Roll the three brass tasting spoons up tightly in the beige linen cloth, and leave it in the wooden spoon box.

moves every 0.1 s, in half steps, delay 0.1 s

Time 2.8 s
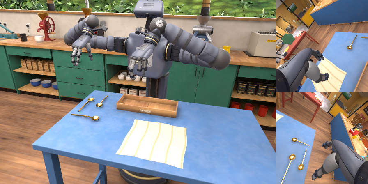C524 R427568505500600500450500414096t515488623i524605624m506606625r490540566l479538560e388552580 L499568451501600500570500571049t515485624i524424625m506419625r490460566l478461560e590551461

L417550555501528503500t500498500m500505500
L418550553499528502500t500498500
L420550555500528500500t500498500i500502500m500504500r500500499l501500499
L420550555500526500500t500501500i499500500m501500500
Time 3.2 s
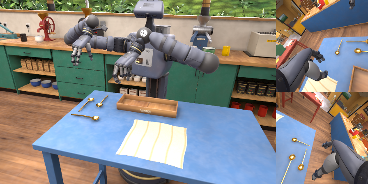C524 R427568505500600500450500414096t515488623i524605624m506606625r490540566l478539560e388552580 L482579463500600500583500555036t515479624i524428625m506427625r490460566l478461560e577555458

L420550555500526500500t500496499i500502499m500502499e428520496
L418548553501528503500t500499500i500499500m501500500e430520500
L420550555501528503500t500499500e430522504
L421550553499526502500r500500501l500500501
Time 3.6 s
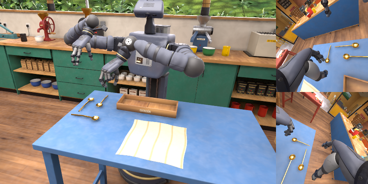C524 R427568505500600500450500414096t515488623i524605624m506606625r490540566l478539560e388551580 L462590476500600500594500535033t515477624i524429625m506429625r490460566l479461559e557560457

L421550553500526500500t500501500
L418548553500528500500m499500500
L420552555500528500500
L425552550501528503500
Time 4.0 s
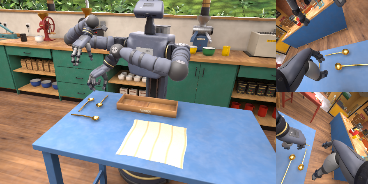C524 R427568505500600500450500414096t515488623i524605624m506606625r490540566l478539560e388551580 L445601488501600500599499515034t515478624i524428625m506429625r490460566l479461560e540567461

L433554546501528503500
L449552534499528502500
L465548523499526502500e472520516
L476544516501524503500e481520512
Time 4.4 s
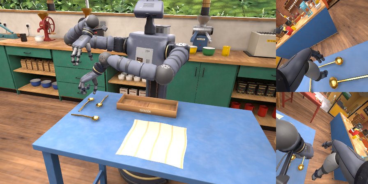C524 R427568505500600500450500414096t515488623i524605624m506606625r490540566l478539560e388551580 L432613497501600500600499494034t515478624i524428625m506428625r490460566l479461560e529573465

L484544511502526501500
L488540509500522500500
L491530504499516502500
L495516504
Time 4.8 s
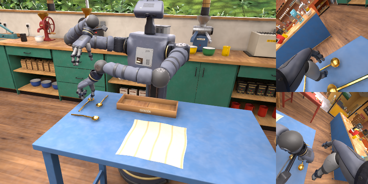C524 R427568505500600500450500414096t515488623i524605624m506606625r490540566l478539560e388552580 L428622499500600500598500478034t515478624i524428625m506428625r490460566l479461560e527578468

L499506502500504500500
hold
hold
hold
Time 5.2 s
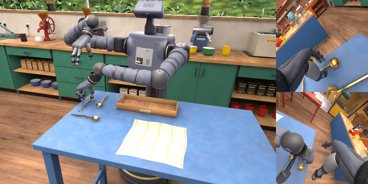C524 R427568505500600500450500414096t515488623i524605624m506606625r490540566l478539560e388552580 L428623499500600500597500475034t515478624i524428625m506428625r490460566l479461560e527578468

L503502499
L503506499500502500500
L503510499500504500500
L503510499500504500500
L503510499500504500500
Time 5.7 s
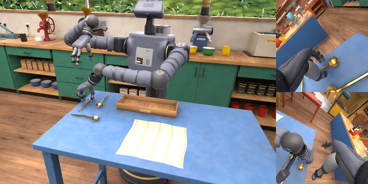C524 R427568505500600500450500414096t515488623i524605624m506606625r490540566l478539560e388552580 L428625499500600500596500473034t515478624i524428625m506429625r490460566l479461560e527579468

L500510500
L500508500
L500508500
L500510500
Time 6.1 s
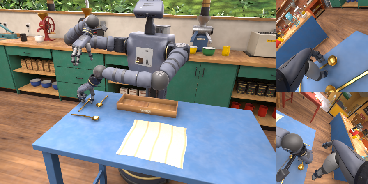C524 R427568505500600500450500414096t515488623i524605624m506606625r490540566l478539560e388552580 L428627499500600500596500472034t515478624i524428625m506428625r490460566l479461560e527580468

L500510500
L500500500
hold
hold
hold
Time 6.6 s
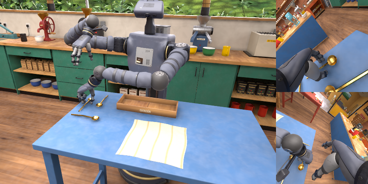C524 R427568505500600500450500414096t515488623i524605624m506606625r490540566l478539560e388552580 L428627499500600500596500472035t515478624i524428625m506429625r490460566l479461560e527581468

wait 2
L502500501t500498500i500502500m500502500
L504502500t500495500i500505500m500505500
hold
Lt500496500i500505500m500505500
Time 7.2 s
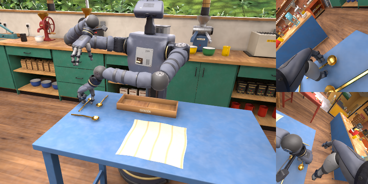C524 R427568505500600500450500414096t515488623i524605624m506606625r490540566l478539560e388552580 L429627499500600500596500472030t515476624i524431625m506432625r490460566l479461560e528581468

Lt500496500i500505500m500505500
L499502502t500496500i500505500m500505500
Lt500495500i500505500m500505500
Lt500494500i500505500m500505500
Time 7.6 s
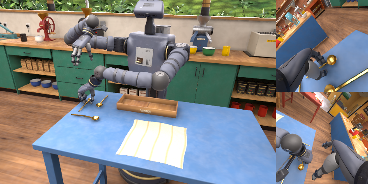C524 R427568505500600500450500414096t515488623i524605624m506606625r490540566l478539560e388552580 L429627499500600500596500472022t515474625i524436625m506437625r490460566l479461560e528581468

Lt500494500i500505500m500505500
Lt500494500i500505500m500505500
Lt500493500i500505500m500505500
Lt500493499i500505500m500505500
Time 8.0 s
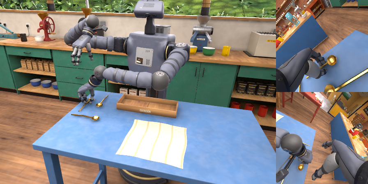C524 R427568505500600500450500414096t515488623i524605624m506606625r490540566l478539560e388552580 L429627499500600500596500472011t515469625i524443626m506443626r490460566l479461560e528581468

Lt500492499i500506500m500505500
L500502500t500492499m500504500
L500496500t501493498i499502499m500501499r500500499l500500499
L500486500t501489496i499503497m500503497r500500497l500500497
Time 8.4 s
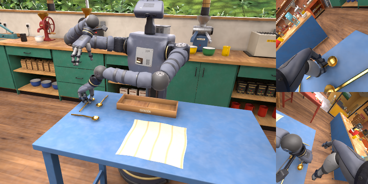C524 R427568505500600500450500414096t515488623i524605624m506606625r490540566l478539560e388552580 L429627499500600500596500472004t515466625i524447626m506447626r490460566l479461560e528581468

L499470502i498504497l501500497
L500460500t501489497i499506498m500507497r500500497
L500464500r500500497l501499497
L500476500
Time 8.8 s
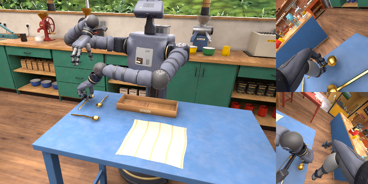C524 R427568505500600500450500414096t515488623i524605624m506606625r490540566l478539560e388552580 L429621499500600500596500472003t515464624i524446625m506446625r490460563l479461557e527577467

L500488500
Lr500500497l500500498
hold
hold
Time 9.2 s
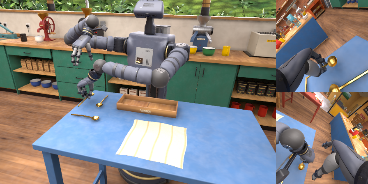C524 R427568505500600500450500414096t515488623i524605624m506606625r490540566l478539560e388552580 L429619499500600500596500472003t515465625i524447626m507447626r490460560l479460554e527577467

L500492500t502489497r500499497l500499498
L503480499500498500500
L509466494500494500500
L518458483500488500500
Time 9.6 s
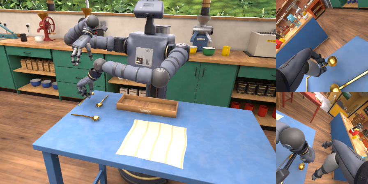C524 R427568505500600500450500414096t515488623i524605624m506606625r490540566l478539560e388552580 L429617499500600500596500472003t515465625i524447626m507447626r490459557l478459552e527576467

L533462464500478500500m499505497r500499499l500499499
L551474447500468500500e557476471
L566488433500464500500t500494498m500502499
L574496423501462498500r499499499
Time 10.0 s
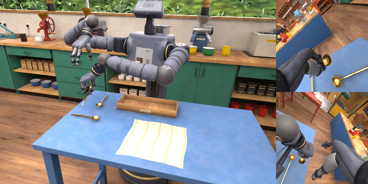C524 R427568505500600500450500414096t515488623i524605624m506606625r490540566l478539560e388552580 L435609492500600500599500487000t516459624i524450625m506450624r490458556l478458551e535571463

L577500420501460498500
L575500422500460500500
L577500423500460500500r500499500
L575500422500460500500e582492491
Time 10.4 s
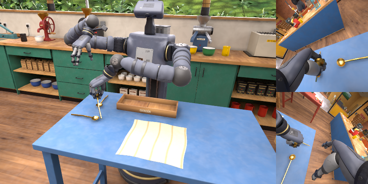C524 R427568505500600500450500414096t515488623i524605624m506606625r490540566l478539560e388552580 L454609473500600500598500520000t516459624i524450625m507450624r490457556l478458551e557571457

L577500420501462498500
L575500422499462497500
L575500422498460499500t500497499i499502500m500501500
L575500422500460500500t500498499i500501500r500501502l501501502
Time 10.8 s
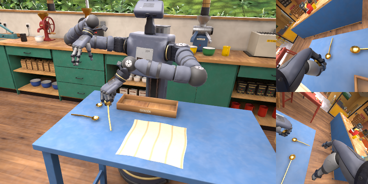C524 R427568505500600500450500414096t515488623i524605624m506606625r490540566l478539560e388552580 L470609457500600500588500547000t516459624i524450625m507450624r490457556l478458551e573570457

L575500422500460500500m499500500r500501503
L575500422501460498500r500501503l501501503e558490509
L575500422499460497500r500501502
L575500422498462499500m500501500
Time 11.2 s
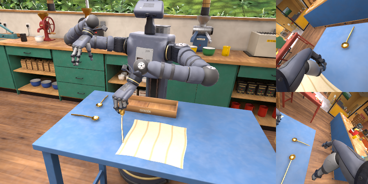C524 R427568505500600500450500414096t515488623i524605624m506606625r490540566l478539560e388552580 L484609442500600501573500569000t516459623i524449625m506450624r490458559l479459553e583569459

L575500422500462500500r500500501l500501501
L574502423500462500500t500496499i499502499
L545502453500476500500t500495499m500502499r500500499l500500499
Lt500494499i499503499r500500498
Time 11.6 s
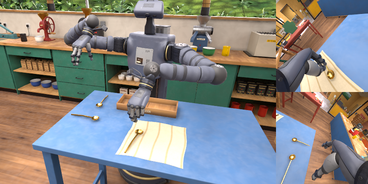C524 R427568505500600500450500414096t515488623i524605624m506606625r490540566l478539560e388552580 L500609425500600500550500586000t516459623i524450625m506450625r490458560l478460554e592569461

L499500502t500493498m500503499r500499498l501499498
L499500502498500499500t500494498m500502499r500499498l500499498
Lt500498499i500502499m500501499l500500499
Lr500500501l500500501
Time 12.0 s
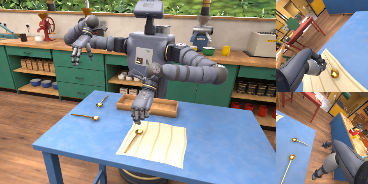C524 R427568505500600500450500414096t515488623i524605624m506606625r490540566l478539560e388552580 L502609423500600500547500588000t515458624i524449625m506451625r490458558l479459553e593569462

L500500500500502500500i500501500m500501500
L500500500500508500500t500504500i501495501m500494501l500500502
L500498500500516500500t500514501i501486501m500484501r500500502l500500503
L500500500500526500500t499518501i500483501m500483501r500503505l501502505
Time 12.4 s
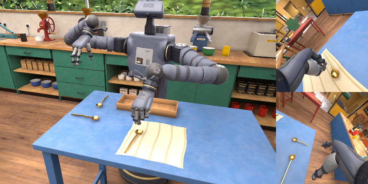C524 R427568505500600500450500414096t515488623i524605624m506606625r490540566l478539560e388552580 L502609423500600500549500587000t516459624i524449625m506450625r490458559l478459553e594569462

L498500499500534500500i500484500m500484500
L499500497500538500500t500508500i499490499r500502504
L498498496500540500500r500500502l500500502
L498498496499540502500
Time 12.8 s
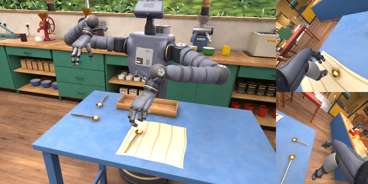C524 R427568505500600500450500414096t515488623i524605624m506606625r490540566l478539560e388552580 L502609423500600500568500574031t515476625i524431626m506430625r490461564l479461558e596569463

L497498498499540502500t500501500r500499502
L497500498500540500500
L497500498500540500500
L495500497500540500500
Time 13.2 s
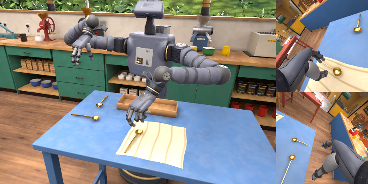C524 R427568505500600500450500414096t515488623i524605624m506606625r490540566l478539560e388552580 L501609422500600500588500547034t515478624i524429625m506429625r490460566l479461560e596570463

L498500496500540500500
L498500496500540500500
L497500498500540500500e481500493
L497500498500540500500
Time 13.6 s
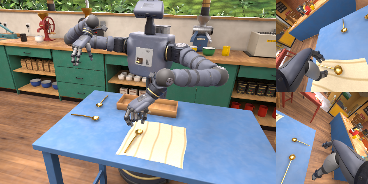C524 R427568505500600500450500414096t515488623i524605624m506606625r490540566l478539560e388552580 L501609421500600500598500520034t515478624i524429625m506429625r490460566l479461560e593571462

L498500496500538500500
L497500498500540500500
L497500498498540499500
L497504498498540499500
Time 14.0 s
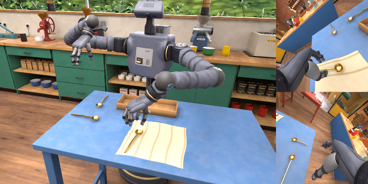C524 R427568505500600500450500414096t515488623i524605624m506606625r490540566l478539560e388552580 L500609421500600500600500490034t515478625i524429625m506429625r490460566l479461560e587572460

L497512498500538500500
L499526497500534500500
L501538498500528500500
L500544500500516500500
